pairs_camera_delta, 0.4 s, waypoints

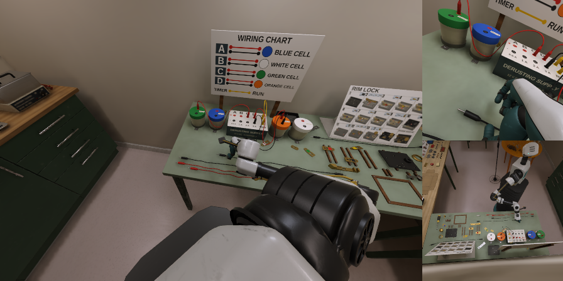R 95 59 746, -27 57 78, 20 -75 62, 25, tips 16 19 106, 16 75 107, 6 44 75, -10 41 66, -22 39 59. Base. Head -38 50. Camera 657, 0 -64 -77

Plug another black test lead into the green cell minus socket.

position x=-4 y=+3 z=+5 rotation rx=-0.1 ry=+0.0 rz=-0.2 grip=-7 thumb thumb_x=+1 thumb_y=+8 thumb_z=+0 index index_x=+1 index_y=-6 index_z=+0 middle middle_x=+0 middle_y=+0 middle_z=+0 little little_x=+1 little_y=+0 little_z=+0 | base forward=+0 left=+0 turn_left=+0.0
